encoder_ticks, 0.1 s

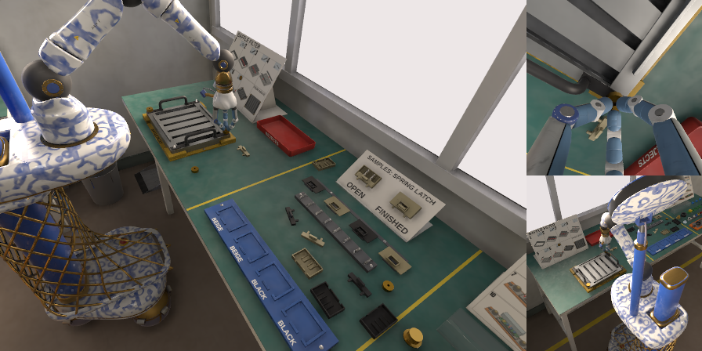R joints -11 46 -25 94 25 45 -31, 564 -62 65, 1 0 -100, 100 9 1, 7, tips 0 -11 146, 10 6 147, -10 6 147. Torso joints 593. Base. Camera 148 -963 677, 42 63 -66, 85 -52 6
1928,2571,1766,3114,2333,2564,1699,7,0,-11,146,10,6,147,-10,6,147,593,0,0,2048

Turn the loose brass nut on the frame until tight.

1981,2557,1844,3110,2250,2553,1413,7,0,-11,146,10,6,147,-10,6,147,592,0,0,2048
